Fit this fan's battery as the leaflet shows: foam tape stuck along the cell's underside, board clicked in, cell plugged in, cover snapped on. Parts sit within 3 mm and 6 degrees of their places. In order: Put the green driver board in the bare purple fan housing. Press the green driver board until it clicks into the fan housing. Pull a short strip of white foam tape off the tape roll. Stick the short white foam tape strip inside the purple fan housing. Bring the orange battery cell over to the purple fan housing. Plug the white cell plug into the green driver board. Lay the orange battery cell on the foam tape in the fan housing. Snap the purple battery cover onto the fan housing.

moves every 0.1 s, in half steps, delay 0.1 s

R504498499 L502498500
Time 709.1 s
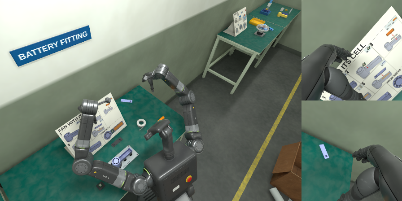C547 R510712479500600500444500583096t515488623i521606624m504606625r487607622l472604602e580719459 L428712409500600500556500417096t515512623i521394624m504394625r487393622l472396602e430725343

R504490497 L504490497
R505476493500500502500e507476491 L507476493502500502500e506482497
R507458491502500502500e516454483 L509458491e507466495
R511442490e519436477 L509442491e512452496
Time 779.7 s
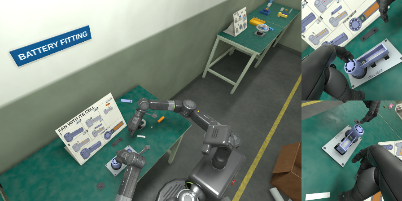C547 R497764418499600499443499418049t515503625i515590625m506544574r490540566l478539560e588724447 L481758362500600500573500432070t515494624i524409625m506408625r490460566l479461560e482727270

R584490572496514503500t500511500i500487500e594504556 L547498576t500492500i500512500m500512500
R585490575496514503500t500511500i500488500e595504548 L557498592t500495500i500512500m500512500
R587488577496516501500t500510500i500488500e595504539 L562498595t500498500i500505500m500505500e482496626
R589488575498516500500t500509500i500488500e594502531 L562498593t500498500i500505500m500505500e492494625
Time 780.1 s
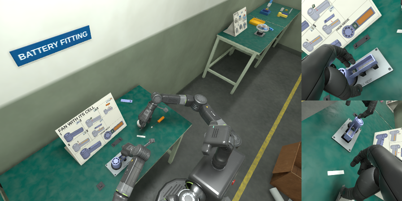C547 R514762434496600498434496425029t515516625i515576625m506544574r490540566l478539560e608725458 L490759377500600500573500432044t515483624i524424626m506423625r490460566l479461560e477727292

R589488573498514502500t500509500i500489500e593502526 L559498592t500497500m500503500e502494623
R587490573498514502500t500510500i499495500e592504520 L559500592i500503500e509498620
R585490574496516501500t501501500i500498500e587504512 L559498592t500501500i500501500m500501500e519496617
R585488575496516501500t501505499i501493499m500500499r500500499l501500498e584502507 L559498592t500499500e526496613
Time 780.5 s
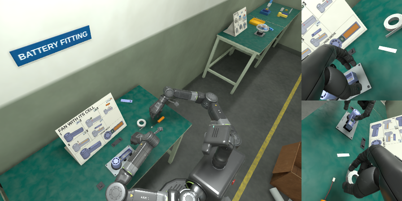C547 R532760449494600497427494432013t515526625i515565626m506544574r490540566l478539560e628725462 L502759396500600499573500432038t515480624i523427625m506426625r490460566l479461560e479726317

R585488574498514502500t500503500i500498500m501500500r501500500l501500500e581500501 L559498590e533496606
R584488572498514502500t500504499i500498499l501500500e577500498 L557498590t500499500e541496603
R584488572498516502500t499499500i499502500m500500501r500500501e572500495 L557496590e548494598
R584490572498516500500t500501500e565500492 L557500590e553494593
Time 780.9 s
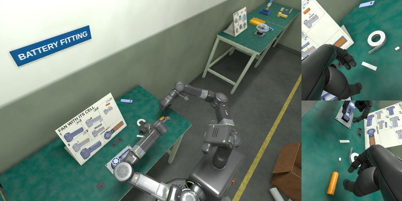C547 R549758465492600496420491441008t515530624i516562625m507544574r491540566l479539560e645725462 L514759416500600499573499432038t515480624i523427625m506426625r490460566l479461560e487725339

R584490572498516500500e561500490 L557498590e559492588
R584488572498516502500e555500489 L557498590e564492585
R585488574498516502500e549498488 L557498590502498500500e570492580
R584488572498514502500 L557500590e575474575
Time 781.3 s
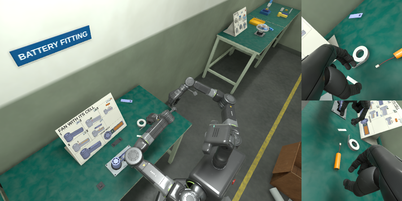C547 R566757480490599495414489451008t515530624i515562625m506544575r490540566l479539560e657725459 L526759435500600499573499432038t515480624i523427625m506426625r490460566l479461560e500723357

R584488572498514502500 L557498590e582452568
R582488570498516502500 L555496588e589458563
R575488563498514500500 L552498585e595480560
R544494535 L544510570e585504549
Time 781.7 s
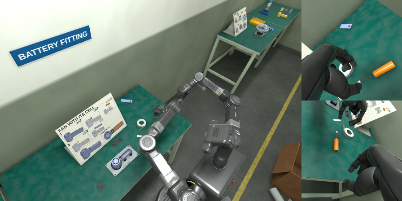C547 R584755495487599495409486461008t515530624i515562625m506544575r490540566l479539560e664724457 L538759454500600499574499433038t515480624i523427625m506426625r490460566l479461560e518716370

R512496510500502500500 L533522551e569514536
R497496496 L517540530
L508556513
L503566504
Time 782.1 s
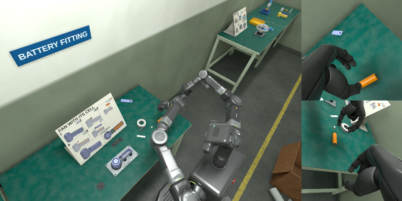C547 R587755498487599494408486463008t515530624i515562625m506544575r490540566l479539560e664724457 L544765464500600499574499433038t515480624i523427625m506426625r490460566l479461560e528720375

L500558500
L500534498
L501510496
hold
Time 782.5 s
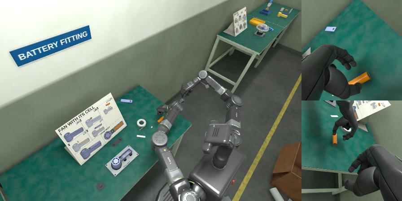C547 R587755498487599494408486463008t515530624i515562625m506544575r490540566l479539560e664724457 L544775465500600500574500432038t515480624i523427625m506426625r490460566l479461560e528725375

hold
hold
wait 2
R497496496 L497496494
R497496494
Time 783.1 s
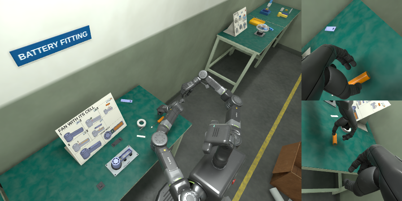C547 R587755498487599494408486463008t515530624i515562625m506544575r490540566l479539560e664724457 L544775464500600500574500432038t515480624i523427625m506426625r490460566l479461560e527725375

L497498494
L499498496
R500498498
hold
L500506498
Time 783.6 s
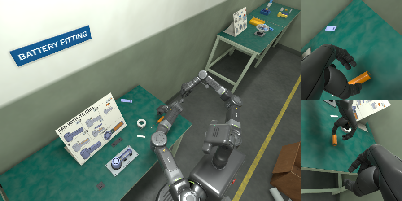C547 R587755498487599494408486463008t515530624i515562625m506544575r490540566l479539560e664724457 L544775464500600500574500432038t515480624i523427625m506426625r490460566l479461560e527725375

L500520498
L500530500500502500500
L500530500
L500528500
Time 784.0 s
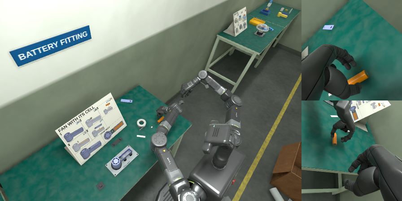C547 R587755498487599494408486463008t515530624i515562625m506544575r490540566l479539560e664724457 L544781465500600500573500432038t515480624i523427625m506426625r490460566l479461560e528728375

L500524498
L500520498
L499516496
L501512496
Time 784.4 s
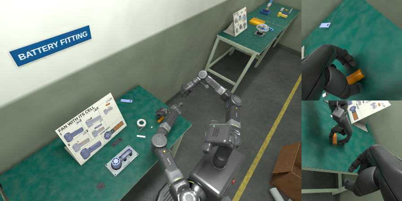C547 R587755498487599494408486463008t515530624i515562625m506544575r490540566l479539560e664724457 L544786465500600500573500432038t515480624i523427625m506426625r490460566l479461560e528731375

hold
hold
hold
Lt500497500i500504500m500503500
Lt500495500i500505500m500505500
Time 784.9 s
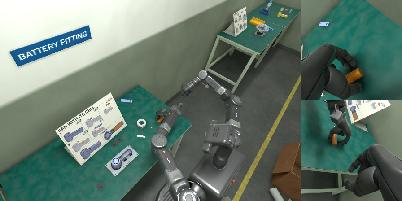C547 R587755498487599494408486463008t515530624i515562625m506544575r490540566l479539560e664724457 L544787465500600500573500432037t515479624i523428625m506427625r490460566l479461560e528732375

Li500505500m500505500
Lt500496500i500505500m500505500
Lt500496500i500505500m500505500
Lt500496500i500505500m500505500
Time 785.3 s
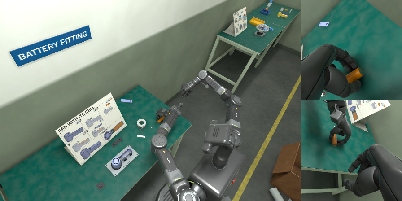C547 R587755498487599494408486463008t515530624i515562625m506544575r490540566l479539560e664724457 L544787465500600500573500432025t515474624i524434626m506433625r490460566l479461560e528732375

Lt500496500i500506500m500505500
Lt500496500i500506500m500505500
Lt500501500i500501500m500505500
Lt500499500i500502500m500501500
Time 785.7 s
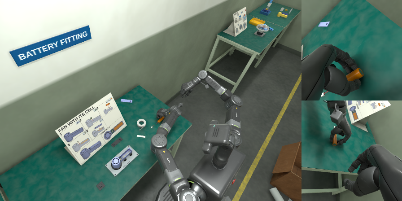C547 R587755498487599494408486463008t515530624i515562625m506544575r490540566l479539560e664724457 L544786465500600500573500432019t515472625i524439626m506438626r490460566l479461560e528732375

Lt500492498i499505498m500503498r500500499l500500499
Lt501484495i499508497m500505497r500500497l501500497
Lt502481494i499510496m500507496
Li499509497m500507497r500500497
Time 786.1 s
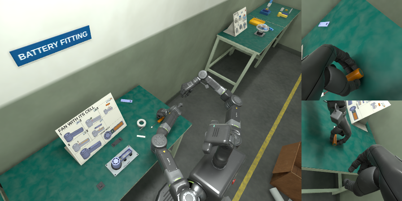C547 R587755498487599494408486463008t515530624i515562625m506544575r490540566l479539560e664724457 L544787465500600500573500432016t515470624i524440625m506439625r490460563l479461557e528732375

Lr500500497l501500497
hold
Lr500500497
Lm499508497r500499497l500500498
L500490498502500500500
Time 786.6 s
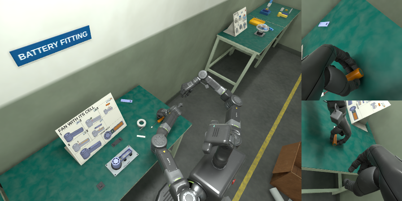C547 R587755498487599494408486463008t515530624i515562625m506544575r490540566l479539560e664724457 L544787465500600500573500432016t515470624i524440625m507439625r490460560l479461554e528732375

L498480498
L497470496i498510497r500499498l500499499
L499466494
L499460494505500505500
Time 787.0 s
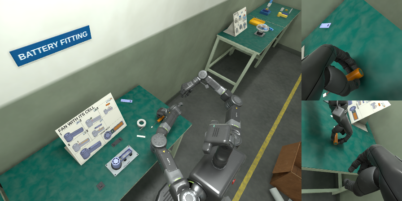C547 R587755498487599494408486463008t515530624i515562625m506544575r490540566l479539560e664724457 L544783465500600500573500432016t515470624i524440626m506439625r490459558l479460553e527730375

L499454492512500512500r499499499l500499499
L500446488517500518500
L500442486520500521500
L492440477517500520500
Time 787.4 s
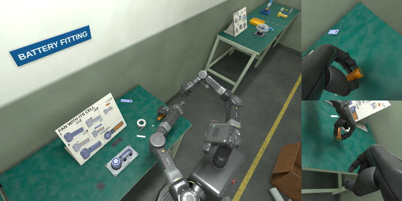C547 R587755498487599494408486463008t515530624i515562625m506544575r490540566l479539560e664724457 L543773464491599509573513432016t515470624i524440626m506439625r490458557l478459552e523725373

L486444466515500516500e469464483
L475446447510500511500e453462471
L465448431e441466461
L462452425500502500500e436472454
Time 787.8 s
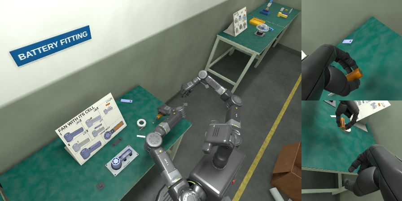C547 R587755498487599494408486463008t515530624i515562625m506544575r490540566l479539560e664724457 L539762456481596519570527434016t515470624i524440626m506439625r490458556l478459552e513717367

L466458426498504498500e442476453
L476468429498520500500e439482445
L487476431498542500500e425490425
L495486432498558500500e421500411
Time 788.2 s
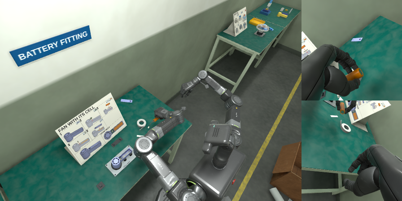C547 R587755498487599494408486463008t515530624i515562625m506544575r490540566l479539560e664725457 L533755442482596520564527428016t515470624i524440626m506439625r490458556l478459552e499713354

L502490435500564498500e426506405
L506496438500566498500
L507496442500566500500
L507496444500566500500
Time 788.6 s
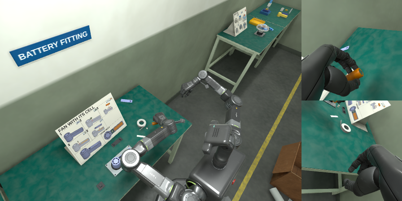C547 R587754498487599494408486463008t515530624i515562625m506544575r490540566l479539560e664724457 L534753429493596526526527407016t515470624i524440626m506439625r490458556l478459552e486715335

L507498444498566498500
L505498444498566498500e473500421
L505496444500566498500e481496430
L506494446502564498500
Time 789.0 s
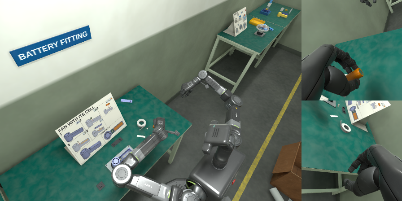C547 R587755498487599494408486463008t515530624i515562625m506544575r490540566l479539560e664724457 L536754418505597525481525405016t515470624i524440626m506439625r490458556l478459552e479716319

L506496446502564498500
L506494448502566498500
L506494448500566498500
L506496448500566498500t503483495r500499499l500499499
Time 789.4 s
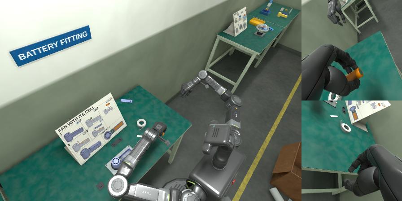C547 R587755498487599494408486463008t515530624i515562625m506544575r490540566l479539560e664724457 L537753407515597521442526423016t515470624i524440626m506439625r490458556l478459552e477721311

L508496448500566498500
L506496459500550498500
L503496479500526498500
hold
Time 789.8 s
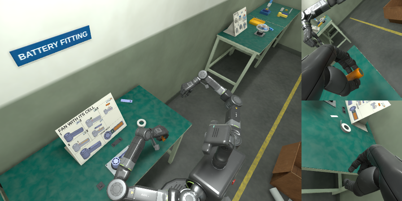C547 R587755498487599494408486463008t515530624i515562625m506544575r490540566l479539560e664724457 L539753398523597513417526450016t516470624i524440626m506439625r490457556l478458551e478728312

hold
hold
hold
hold
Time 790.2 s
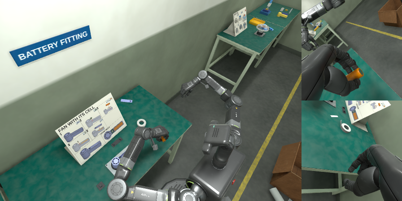C547 R587755498487599494408486463008t515530624i515562625m506544575r490540566l479539560e664724457 L539753398523596513417526451016t516470624i524440626m506439625r490457556l478458551e478728312

L502500498
hold
hold
hold
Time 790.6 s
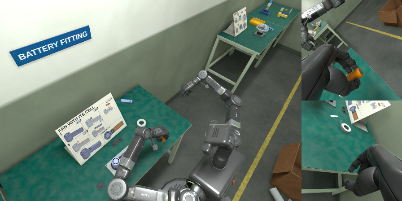C547 R587755498487599494408486463008t515530624i515562625m506544575r490540566l479539560e664724457 L539753398523596513417526451016t516470624i524440626m506439625r490457556l478458551e478728312

hold
hold
hold
B501500502
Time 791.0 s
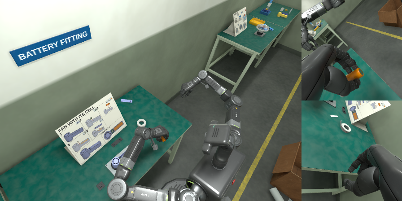C547 R587755498487599494408486463008t515530624i515562625m506544575r490540566l479539560e664724457 L539753398523596513417526451016t516470624i524440626m506439625r490457556l478458551e478728312

B504501511
B508503526
B514506541
B518508554
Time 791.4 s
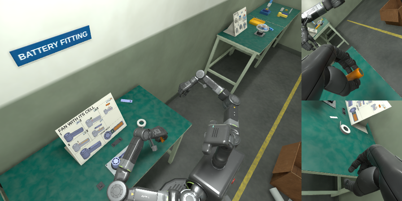C547 R576755498487599494410486458008t515530624i515562625m506544575r490540566l479539560e651724462 L534753395522597514419526447016t516470624i524440626m506439625r490457556l478458551e476728304

B521509563
B523509568
B523510568
B521509565
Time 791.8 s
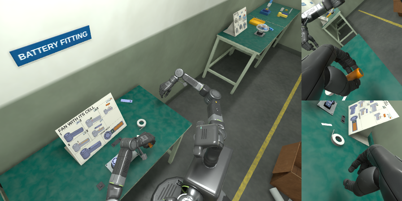C547 R533755492489599491420486441008t515530624i515562625m506544575r490540566l479539560e614724472 L512753383519596518431526432016t516470624i524440626m506439625r490457556l478458551e474728282

B518508557
B515506546
B511504531
B505502516
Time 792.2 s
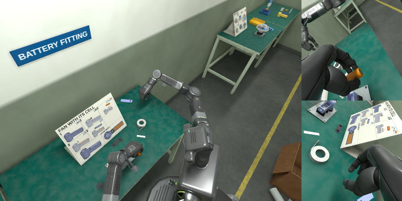C547 R501754481491599490431486429008t515530624i515562625m506544575r490540566l479539560e587724474 L497753370516596521443527422016t516470624i524440626m506439625r490457556l478458551e475728266

hold
hold
hold
hold
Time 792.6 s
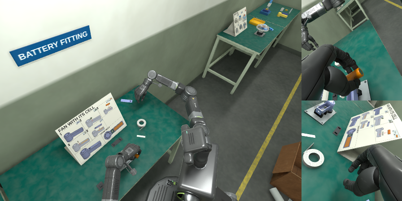C547 R499754480490599490432486428008t515530624i515562625m506544575r490540566l479539560e586724474 L497753368516596521444526421016t516470624i524440626m506439625r490457556l478458551e476728265

hold
hold
hold
hold
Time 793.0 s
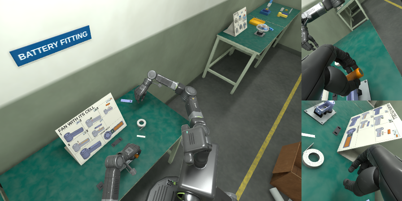C547 R498755479491599490432486428008t515530624i515562625m506544575r490540566l479539560e585724474 L496753368516596521444526421016t516470624i524440626m506439625r490457556l478458551e476728265

hold
hold
hold
hold
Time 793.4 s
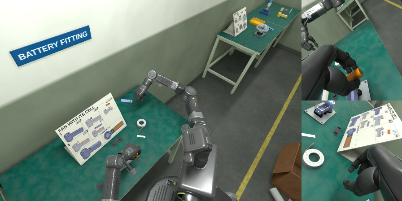C547 R498755480491599490432486428008t515530624i515562625m506544575r490540566l479539560e585724474 L496753368516596521444526421016t516470624i524440626m506439625r490457556l478458551e476728265

hold
R490498461500494500500 L497500492500504500500
R480498426498488500500 L492504485500508500500
R473500407498486502500 L489506482500508500500
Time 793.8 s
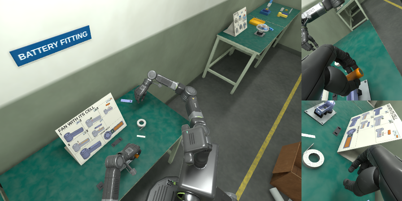C547 R497755475491599489434486426008t515530624i515562625m506544575r490540566l479539560e585725474 L496753368516596521443526422016t516470624i524440626m506439625r490457556l478458551e476729265

R473500407498486502500 L489504482500508502500
R475500409498486502500 L489504483500510502500
R475500407498486500500e473498496 L489504483500510500500
R475500409498488500500 L489506483500510500500
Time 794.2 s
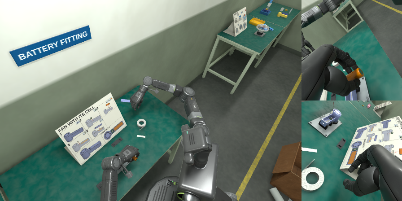C547 R491755456491599487442484420008t515530624i515562625m506544575r490540566l479539560e580726473 L493755364517597520438526426016t516470624i524440626m506439625r490457556l478458551e476731264

R475498409498488502500 L489504483500508502500
R475500407498486502500 L494502489
R473500409496486503500 L499500494500502500500
R473500409496486503500e454500489
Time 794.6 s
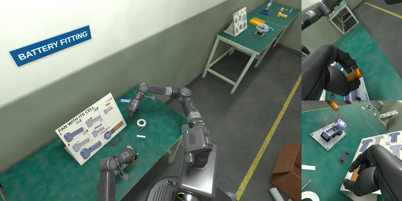C547 R485756438492599485450483415008t515530624i515562625m506544575r490540566l479539560e573727472 L491756362517597519434526429016t516470624i524440626m506439625r490457556l478458551e476731264

R475500409498486502500
R475498409498486502500 L502496498
R475500407498486500500
R475500407498486500500 Lt501482494i498511496m500506497
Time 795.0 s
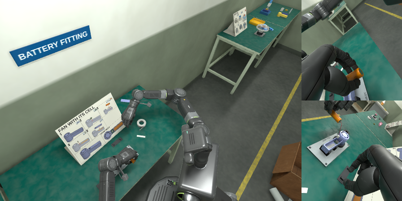C547 R480756419492598483459481411008t515530624i515562625m506544575r490540566l479539560e562727469 L491756362518597519434526429016t516470624i524440626m506439625r490457556l478458551e476732264

R475500407498486502500e441500475
R473500409498486502500e441498471
R477500417498488502500e445500470
R485498446
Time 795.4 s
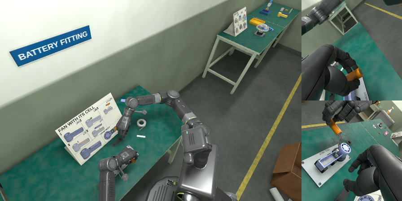C547 R474757400494598481468480407008t515530624i515562625m506544575r490540566l479539560e550727463 L491756362518597519434526429016t515470624i524440625m506439625r490457556l478458551e476732264

R496498476
hold
hold
Lt503483495m500507497
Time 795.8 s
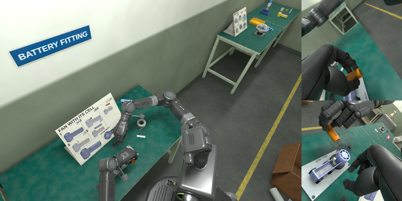C547 R473757395493598481470480407008t515530624i515562625m506544575r490540566l479539560e548727462 L491756362518597519434526429016t515470624i524440625m506439625r490457556l478458551e476732264

hold
hold
R502498500
hold
